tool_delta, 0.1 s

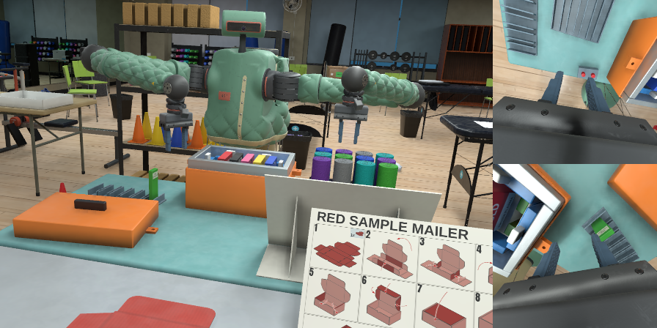R -233 372 1504, 0 100 0, -75 0 -66, 57. L 369 314 1480, 0 100 0, -98 0 22, 40. Camera 586, 1 27 96, 100 -5 0

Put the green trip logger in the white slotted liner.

R488522514500500482500 L500500500
